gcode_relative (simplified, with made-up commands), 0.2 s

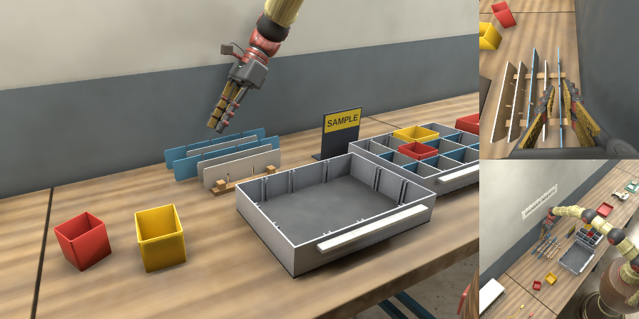R 814 -69 103, 8 60 -80, 99 -12 0, 18. Camera 143 322 369, 75 -50 -43, -57 -82 -5

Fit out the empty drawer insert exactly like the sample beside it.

G91 G1 X0.8 Y-0.1 Z-26.5 A-0.2 B0.3 C0.0 S18.4
